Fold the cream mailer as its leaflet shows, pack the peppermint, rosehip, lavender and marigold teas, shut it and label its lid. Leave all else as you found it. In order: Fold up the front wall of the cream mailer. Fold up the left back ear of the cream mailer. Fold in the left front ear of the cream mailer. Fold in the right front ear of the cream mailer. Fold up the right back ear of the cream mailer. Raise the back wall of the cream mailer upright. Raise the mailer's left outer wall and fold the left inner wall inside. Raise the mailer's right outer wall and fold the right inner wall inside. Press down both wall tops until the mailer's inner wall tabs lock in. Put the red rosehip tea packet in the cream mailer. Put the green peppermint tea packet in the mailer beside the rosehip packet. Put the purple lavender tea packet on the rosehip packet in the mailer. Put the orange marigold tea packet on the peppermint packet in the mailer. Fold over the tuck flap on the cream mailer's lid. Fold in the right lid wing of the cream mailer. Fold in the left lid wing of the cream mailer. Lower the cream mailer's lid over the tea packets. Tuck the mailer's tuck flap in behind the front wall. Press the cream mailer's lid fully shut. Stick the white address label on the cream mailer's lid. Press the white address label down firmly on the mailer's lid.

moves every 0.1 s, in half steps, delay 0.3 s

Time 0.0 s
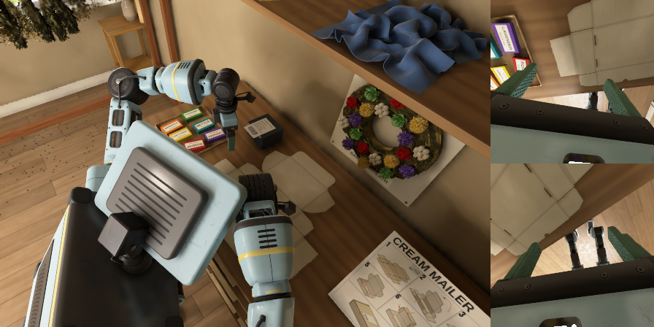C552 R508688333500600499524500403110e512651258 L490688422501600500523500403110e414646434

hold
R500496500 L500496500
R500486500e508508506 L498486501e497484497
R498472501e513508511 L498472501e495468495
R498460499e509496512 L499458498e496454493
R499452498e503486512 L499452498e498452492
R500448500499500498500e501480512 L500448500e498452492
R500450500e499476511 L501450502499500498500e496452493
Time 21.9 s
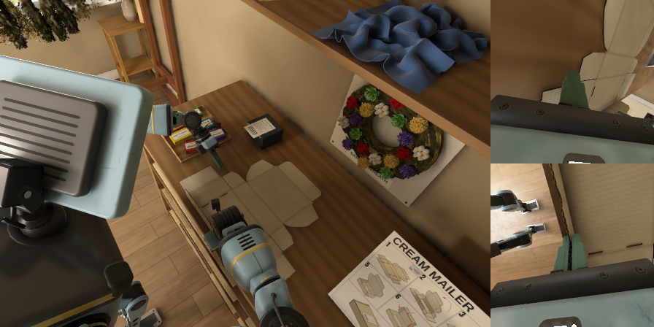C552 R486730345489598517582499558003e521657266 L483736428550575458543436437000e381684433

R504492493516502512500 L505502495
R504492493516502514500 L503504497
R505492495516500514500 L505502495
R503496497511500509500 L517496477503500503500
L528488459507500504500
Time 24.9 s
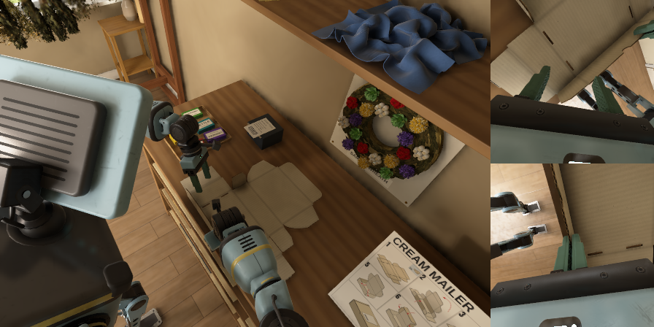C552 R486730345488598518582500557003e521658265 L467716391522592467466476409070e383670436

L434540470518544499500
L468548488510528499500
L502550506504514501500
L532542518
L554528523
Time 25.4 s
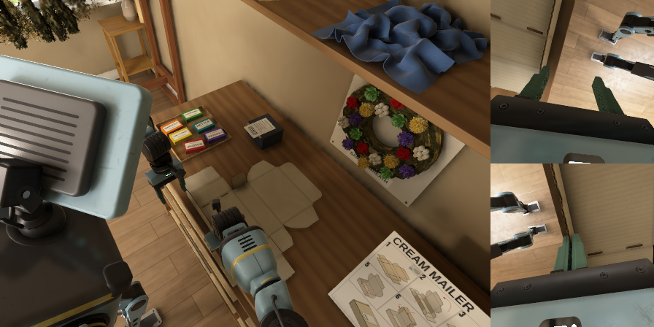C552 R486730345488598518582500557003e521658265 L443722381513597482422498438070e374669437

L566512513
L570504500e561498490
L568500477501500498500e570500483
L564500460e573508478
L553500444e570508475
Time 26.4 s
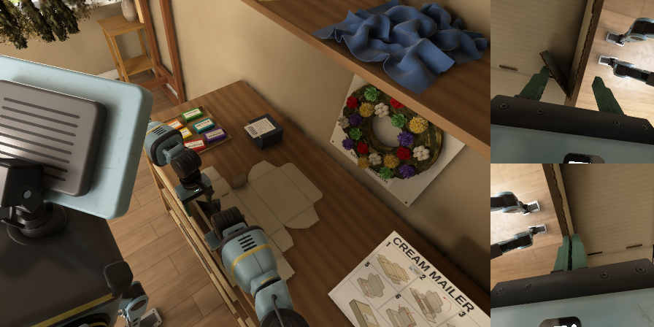C552 R486730345488598518582500557003e521658265 L467731374511598483418500443069e399675430

hold
hold
hold
hold
L498500501499502502500
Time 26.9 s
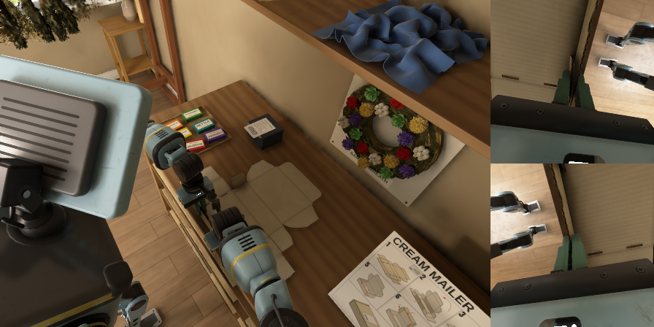C552 R486730345488598517582500558003e521658265 L468730372512598483418501443010e401675429

hold
hold
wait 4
R504506499499500498531 L499504498
R510512491 L499506498
R533510460
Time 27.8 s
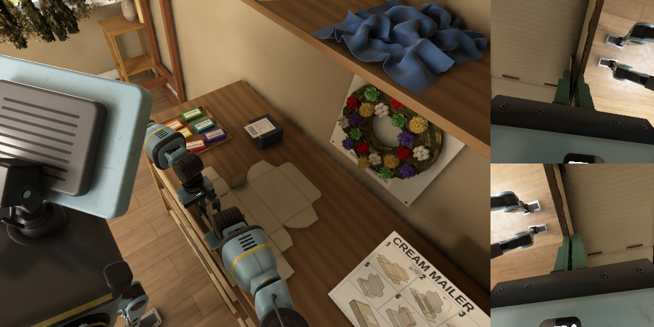C552 R486730345488598517582500557003e520658266 L468731372512598483418501442009e401675429

R557504429e509492417
R568500422e504488408
R568498436
R566500470
R561502502498500501500 L498506501
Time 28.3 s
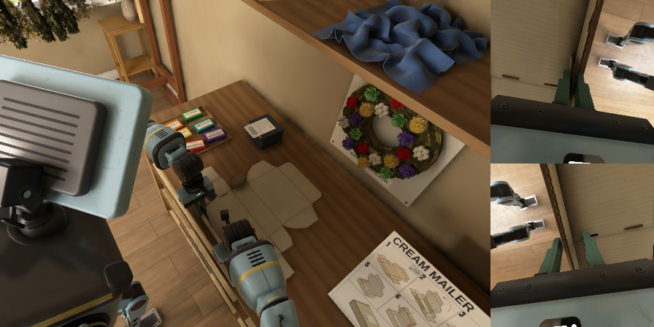C552 R492732337488598517582500557034e522658256 L468731372512598483418500443009e401675429

R549500534
R532500558 L498506501
R508498568
R488498570e497498567
R469500560e496496561
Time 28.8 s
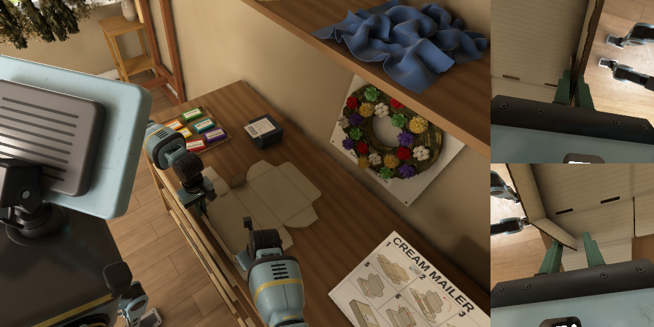C552 R509731333488598517582501558034e522658248 L468731372512598483418501442009e401675429

R454500546e495498549
R445500527e495498535
R444500515
R458500505
R482494496501502502466
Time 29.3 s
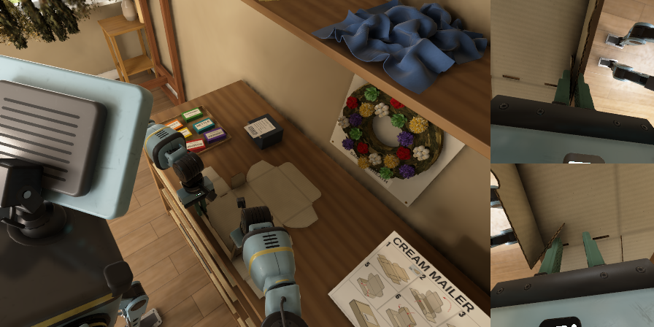C552 R503731348488598516582500558034e521658264 L468731372512598483418500443009e401675429

R511466493502508506500
R535440491503518510500
R551440482503534518500
R558456470503550526500e506490436
R565474464504560530500
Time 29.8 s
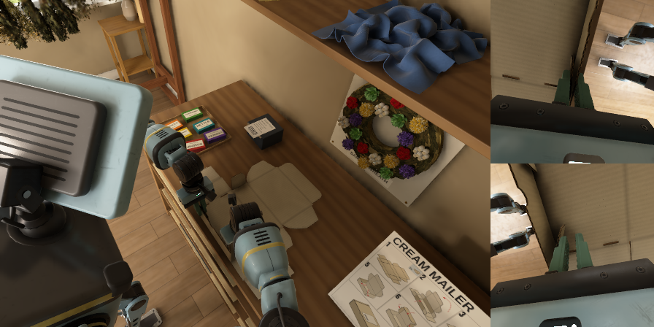C552 R498727348487598518584502554006e521657266 L468731372512598483418500443009e401675429

R567488465505564532500
R569504471503566534500
R571514479503566532500
R571522485504568530500e496520462
R571526487504568530500e495518468
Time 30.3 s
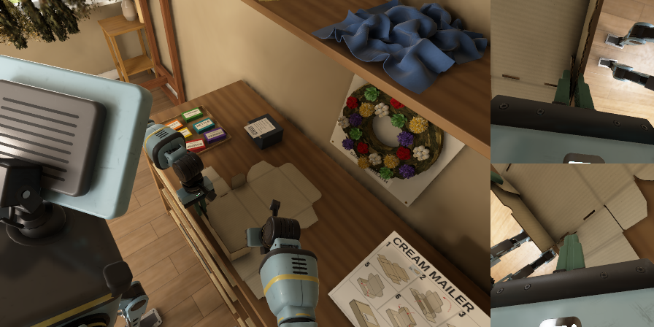C552 R514718340475592531597524507000e522656249 L468731372512598483418500443009e401675429

R574528488504568530500e496520476
R574530490504566530500
R567534494503558528500
R557544497504546524500
R542554503507530517500
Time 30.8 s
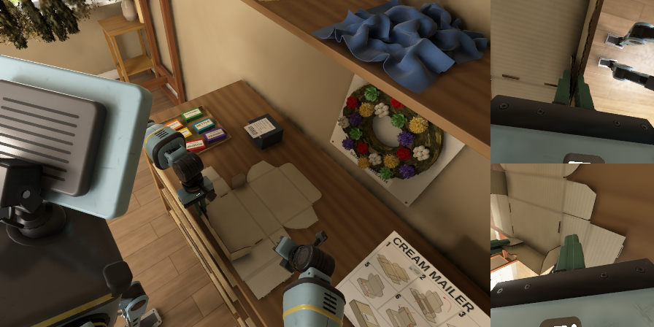C552 R533724337475583550572551453000e521662239 L468731372512598483418500443009e401675429

R529558509508516512500
R514538507
R507514502502502501500
hold
hold
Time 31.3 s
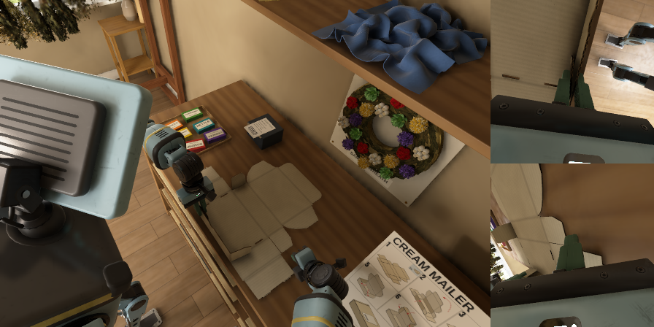C552 R545737337477576561544564437000e519672240 L468731372512598483418500443009e401675429

R499500502 L498504501495500497500
R497500503 L495502503488500493500
R495500505 L495498505483502490500
R495502505 L496496507482502488500
R495502505 L497494505482500488500
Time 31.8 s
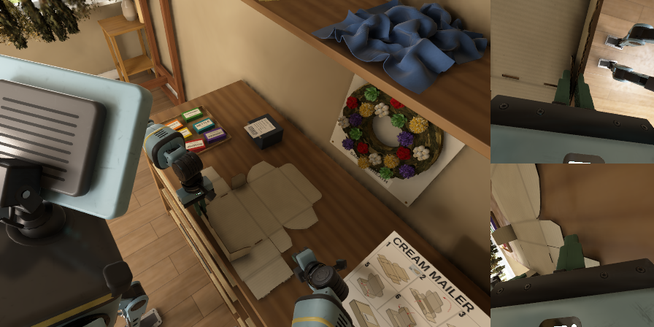C552 R546737338477575562544565438000e519673241 L468730372514597481418501443009e400675429

R493500506 L497494505485500490500
R483496523497500497500e506484515 L499496502490500494500
R474488540493500496500
R472472543487500491500
R476458535484500488500 L500500500501500502500
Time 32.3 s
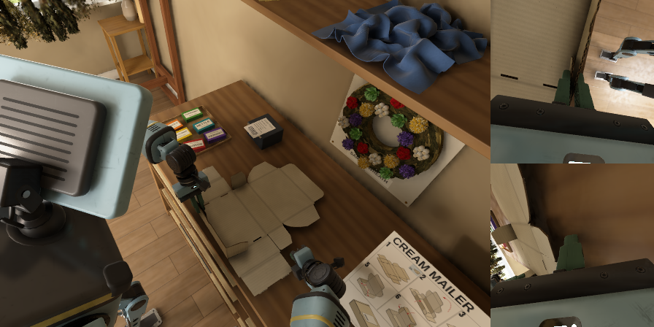C552 R544737339478575562544564437000e519673241 L467729374523592468418501443009e390678432

R476452533485500490500 L503502497503500503500
R473458536490498492500 L505504495507500504500
R467474546495498497500 L505506495512502507500
R463496554503500503500e498494540 L505508495515502510500
R461516556507500504500 L505508495514500513500
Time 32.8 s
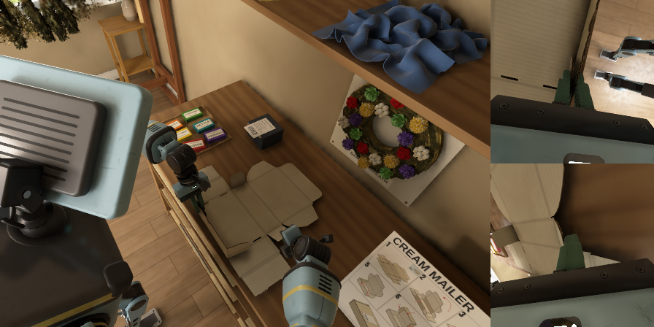C552 R537728349485584553549553430000e521663249 L467729374521593470418500442009e390678432

R461532556507500504500 L503506495511500511500
R466544549505500505500 L501506498510500508500
R472540541505500503500 L501504498507500504500
R479536530
R483524523499498502540 L499506498503500503500
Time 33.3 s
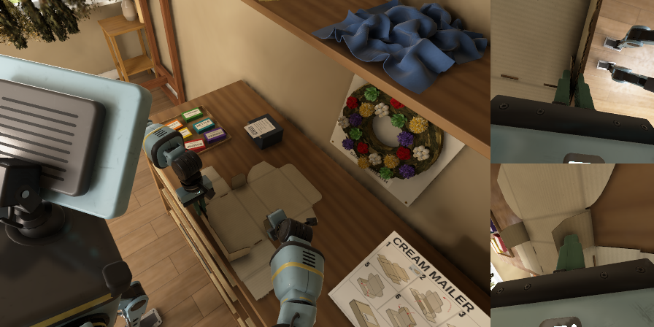C552 R527731364483582555548556432000e521663260 L468731372513597481418500443009e399676429

R487480512483494505500 L493504496
R487438499466488505500e495442551 L485504490
R491420488455486504500e490426563 L477502483
R490428478451486503500e483436567 L470502479
R493444465449488501500e479448560 L462502473
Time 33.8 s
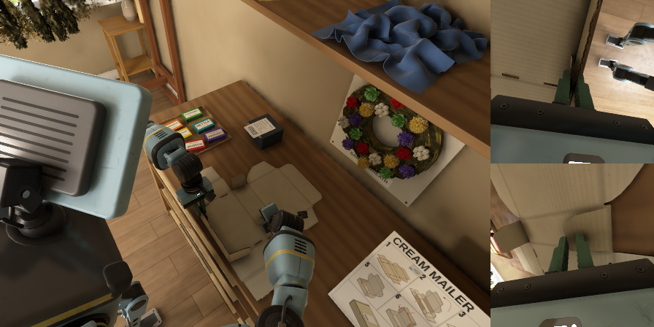C552 R522735370479583551548554431014e519667269 L468731372513598483418501443009e400676429

R495464450448492498500e480460547 L454502467
R496482431447496494500e484466533 L444502461
R498494424450496493500e488476518 L441502460
R499500449470498496500e494488510 L462500473
R499500482489500499500 L487500489
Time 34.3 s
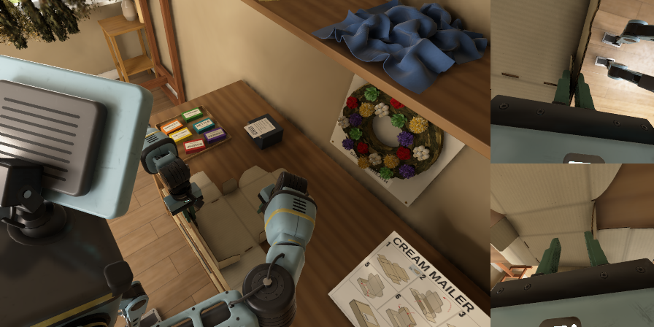C552 R520719362475596508556522420040e515651284 L459731366513598484418501442010e399677430

hold
L500502500
hold
hold
R503524497494502508494
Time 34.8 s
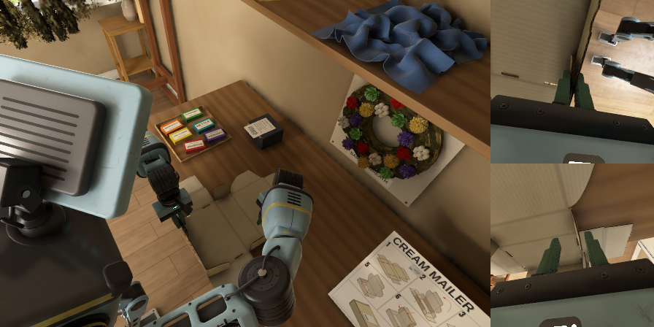C552 R520718351478597485557500418040e514648286 L451731360512598484418500443009e397678430

R505546495488504518482
R500554494487504520500
R498550494490502515500
R495544495491500513500
R493538496492500510478
R495522497
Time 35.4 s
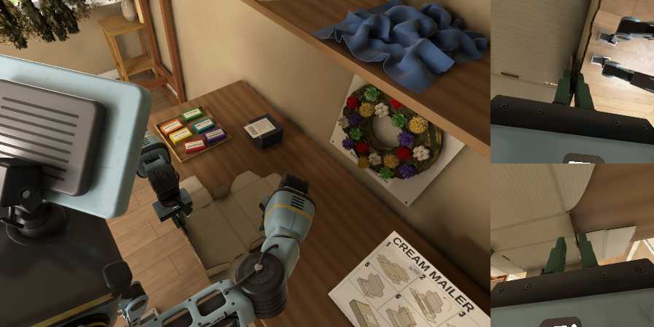C552 R520724351470593481556501417022e511656291 L451731360512598484418500443009e397678430

R499508498
hold
R502502501503500495500 L504502501
R517494508515500477500e525464468 L523502510
R533486516526498460500e535440445 L545500521
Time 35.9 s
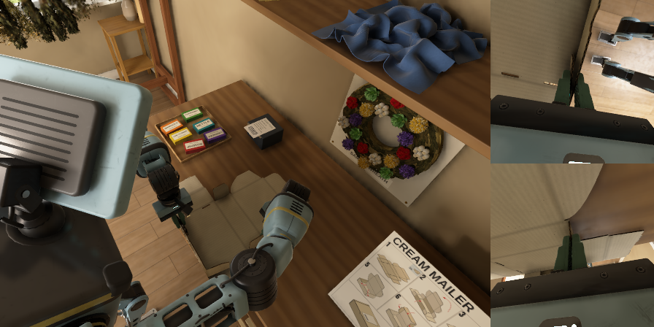C552 R519733350462589475555500417003e508663296 L451731360512598484418500443009e397678430

R540480518531498454500e531434440 L557500526
R538480517531498454500 L557500526
R534482518531498454500 L555500527499498498500
R531484516533498454500 L555500527499496498500
R531488514533496454500 L554500525
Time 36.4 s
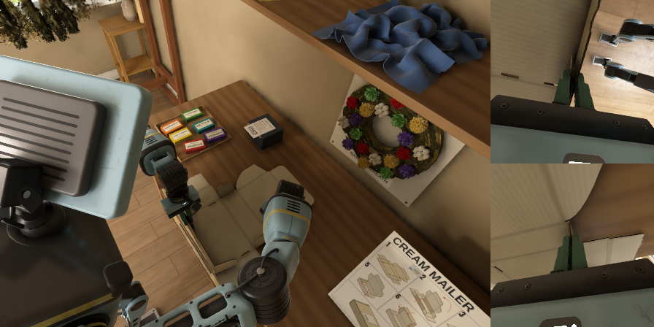C552 R525731352484598489555499417003e514653287 L459731364511598483418499443009e400677429

R529490515533496454500 L557500526e524490489
R526496514532496456500e507490471 L556500524501498498500
R524500512533496454500e509508473 L557500526
R514508507532498456500e510524477 L547500520
R505514503530498457500 L540500516501496498500
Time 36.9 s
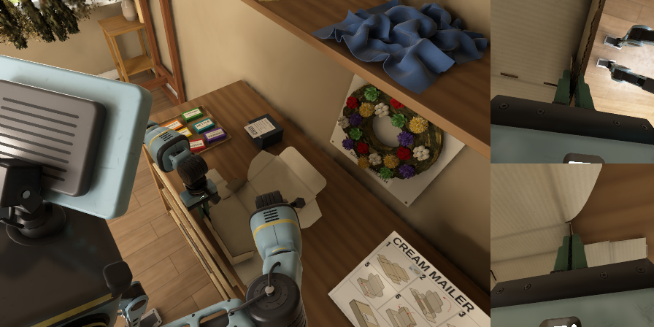C552 R534726356527595517556499417003e517642276 L472731370511598483418499442009e405676426

R495520495530498457500 L529500509
R483526492530498457500 L520500505
R476532488530500457500e504598493
R474536488526502460500
R482532495516502475500
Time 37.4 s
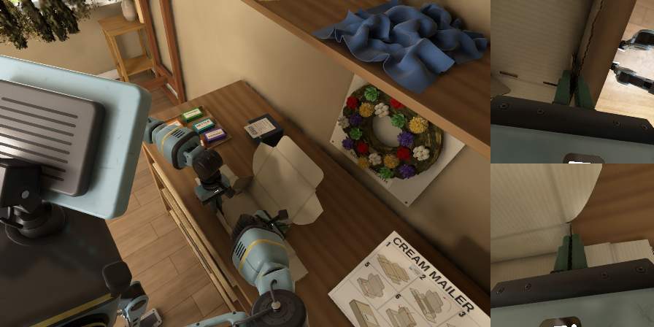C552 R537725356563566542556499417003e519648270 L482731375510598483419498441009e410675424

hold
R499520504
hold
L506498498501500498526
R499518504 L504496501501502498500
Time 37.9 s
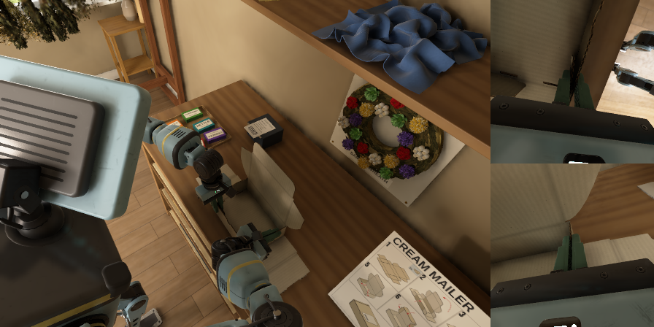C552 R532727354579535550554500416003e519664270 L482731376511598483419499441009e410675424

R501516502 L501490502499504498500
L494472508
R501514502 L488454518498496501465
L483446536492484502500
L477450554485468504500
L470464574479450506500
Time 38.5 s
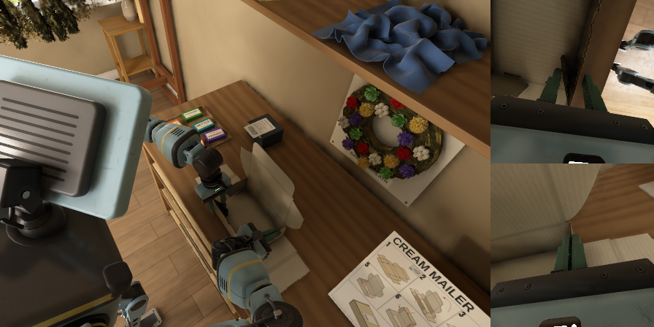C552 R532727354579535551554500416002e519664270 L482728376512598483418500442035e409674425

L467480586473436507500e416496535
L466494590469430508500e411502530
L469502591467428507500e411506524
L472514588469428506500e418510518
L475522585469426508500e426510512
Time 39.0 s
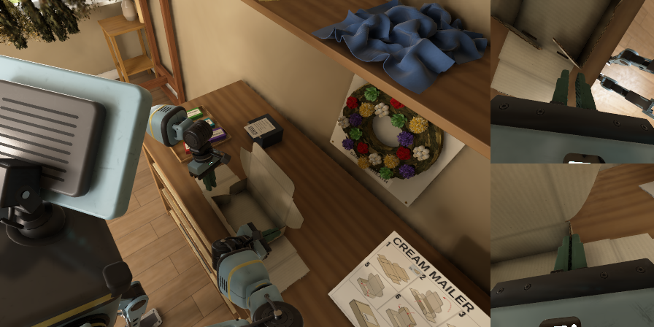C552 R532727354578536551554500416002e519664270 L475717392516595473444487418006e394671433

L476532581469426508500
L478534580469428506500
L481542574471434506500
L484548562477444506500
L491558542485460504500
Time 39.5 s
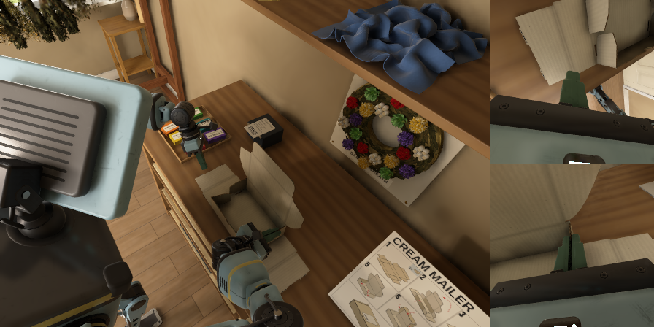C552 R532727354578536551554500416002e519664270 L468720415533587462507458410000e373673437

L495566526490476503500
L499546511496490501500
hold
hold
L500502500
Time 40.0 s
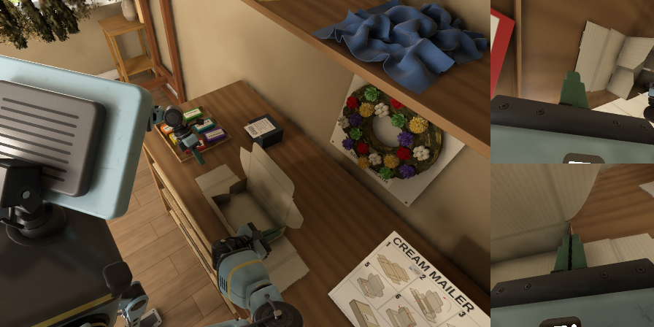C552 R532727354578536551554500416002e519664270 L464734429546581463546443432000e364678436

R500514500501500502500
R503514497505500505500 L504502501500502500500
R505514495513498511500 L506500500500504500500
R508514490518498514500e504512470 L508500500500504500500
R508514490520500513500e503512472 L509502495500504500500
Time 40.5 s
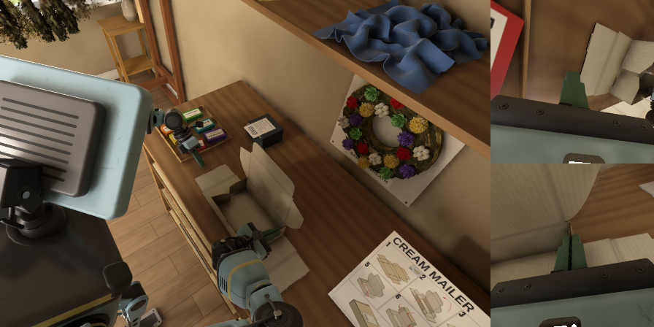C552 R532727354578536551554500416002e519664269 L464737429546581464547443433000e364679435

R504514493513502509500 L523500471498504499500
R503514497 L539498444495502497500e527504499
R502514499498500501500 L546492432495500497500e533500499
R500514500495500497500 L545482436495498497510
R499514502490500494500 L539474446
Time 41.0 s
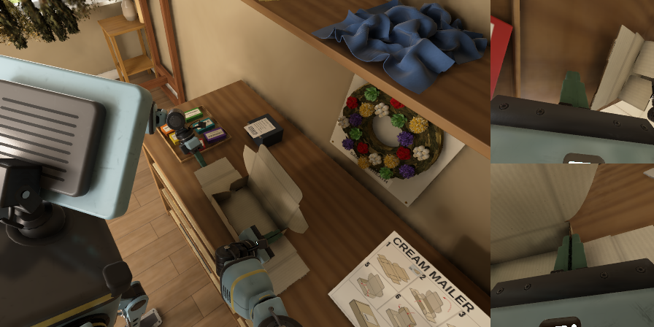C552 R533727352575535556554516418003e520665263 L466736428546581462545443431000e367680435

R497514505488502493500 L532474458501498498540
R496514507485502492500 L530466473509494495540
R496514507485500492500 L528460482515492494540
R497514505488500493500 L535458482518488491537
R499514502493500496500 L544460478521484486500
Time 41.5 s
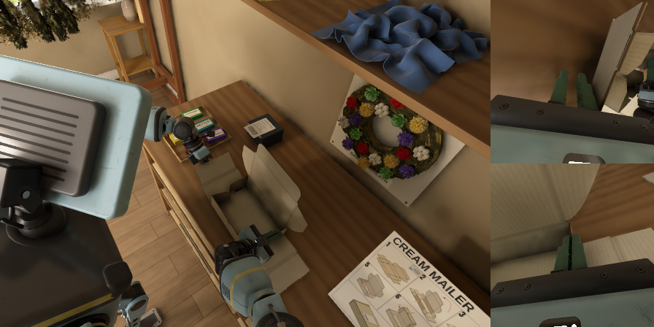C552 R533727353576536554555510417002e520665265 L477731411548578460543439433023e374680435

R499514502 L550468470519484485500
L554482463516486483500
L550498462512486484500
L547508460511490487495e542518487
Re498500509 L541518462510492491500e543520484
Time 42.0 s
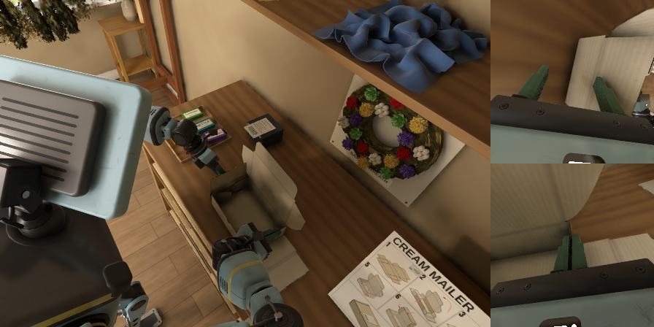C552 R532727354578536551554501416003e519665269 L487721405559578479546446429074e380677435

L535526470513492494500e538524481
L524536481519494501500e538520479
L512542492525496510485
L504542501534498520500
L497542505540500526484
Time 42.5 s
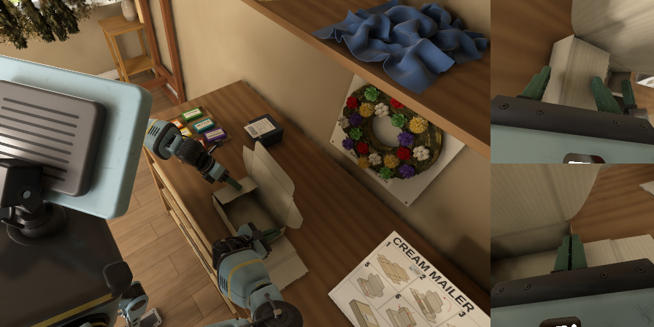C552 R532727354578536551554501416002e519664270 L498723395569572494547449427068e390681431

L494544510546500531500
L494542508544502532490e562490471
L493528512529500521460e541490483
L494512510509500510500
L499506502
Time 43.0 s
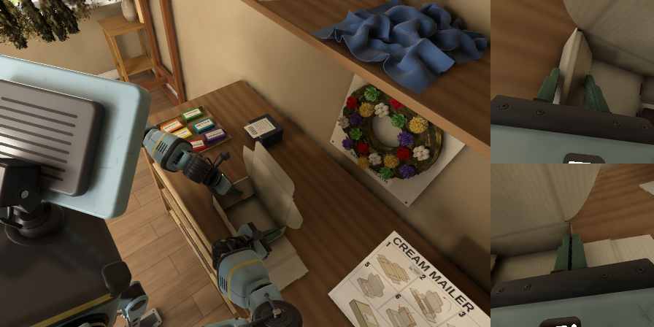C552 R532727354578536551554500416002e519664270 L499730396558579517553479418041e403681426

R499514502 L503502497
L504500499
L504498499
L504498499
L502498501
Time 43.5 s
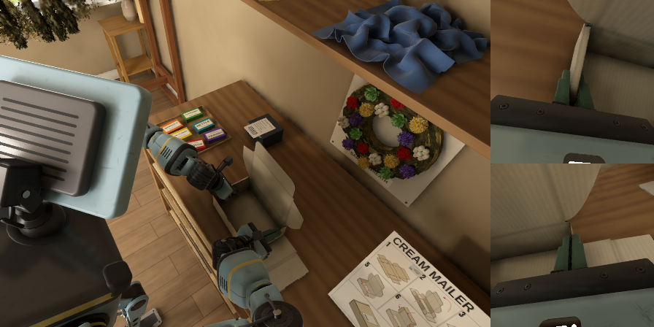C552 R533727354578536551554500416002e519664270 L497733398549582530554499416009e407679425

L502506501
L502514501
L502522501
L502528501
L502538501
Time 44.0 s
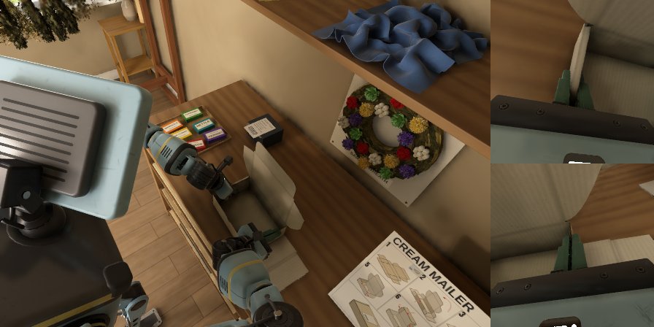C552 R533727354578536551554501416002e519664269 L497733398549582530553499415009e407679425

L502548501
L502550501501496504500
L500544500
L500538500
hold
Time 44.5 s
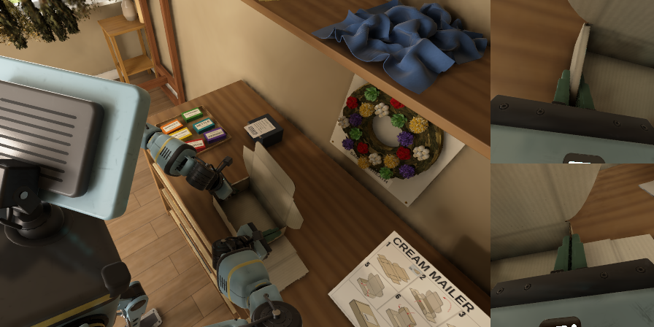C552 R533727354579536551554500416002e519664270 L497734398550581530553499415010e406680424

R499514502498498501500 L500534500
L500520500
L500504500
L500498500
L502496499
L502498499
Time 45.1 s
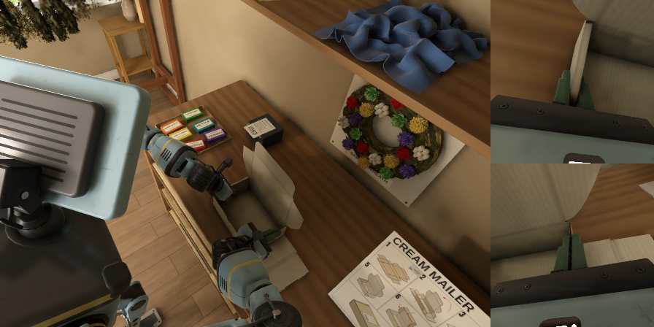C552 R533727354579536550554500416002e519664270 L497735398550581531553499415009e407681424

hold
L500510500
L500520500e505500495
L501530502
L501534502
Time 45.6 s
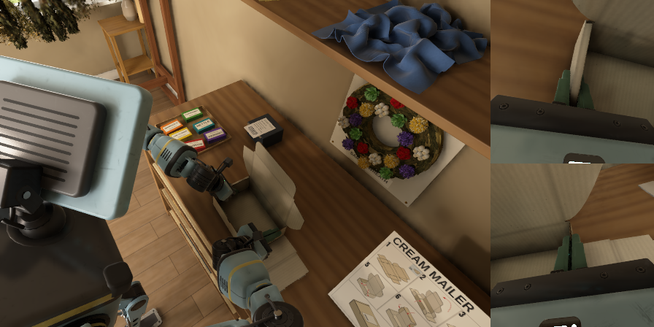C552 R533727354578536551554500416002e519664269 L497735398550581531553500415009e407681424

L501536502
hold
hold
R499514502500504500523 L501528502
R498512501500510500500 L501520502
R498498499 L502512501
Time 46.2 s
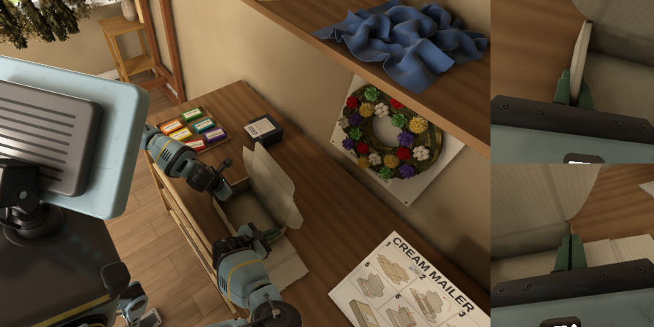C552 R533727354579536551554500416002e519664270 L497736398550581531553499415009e407681424

R496480493500504500500 L502506501
R495460483501500504500 L501504502
R498450471501498512475e512454453
R502458454499492527500e513442418
R508472438496488540500e509444380
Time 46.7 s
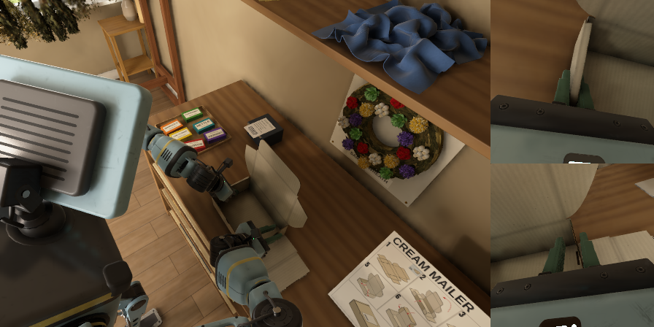C552 R531726354580537547551500414025e519664270 L497736398550581531554499416009e407681424

R517486425498484552500e496448356
R520502420497482559500
R520510428498482554500e476478374
R517516441498486546500e477492407
R517520450498486540500e480488443
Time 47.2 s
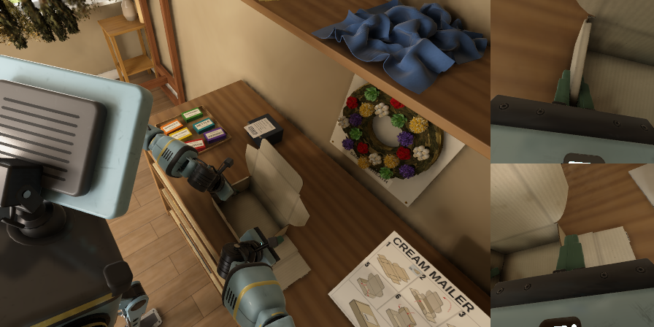C552 R533716340562559553556514418000e521650245 L497735398549582531554499416009e407681424

R519518455499488535500e484484457
R516522458498490532500e488496472
R516522460498492530500e491510473
R517520462500492529500e494524479
R513534457498490532500e494544479 L499506498e502504501
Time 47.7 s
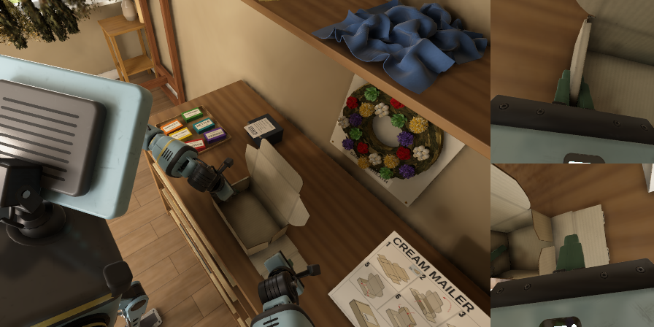C552 R538720324525578558556537426000e516645222 L497735398549582531554499416009e407681424

R518538452497488536500e495556483 Le502494499
R517548456499488535500
R508568467499490527500
R503554487501494512500
R501532496
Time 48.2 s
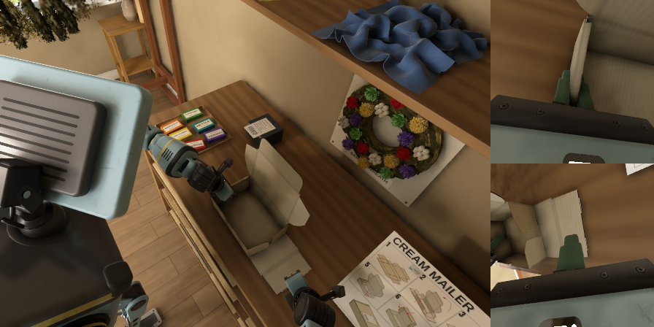C552 R542725314500582558550550429000e514653216 L497735398548582531555500416009e407680424

R499510498
R500500500500500500500
hold
hold
hold
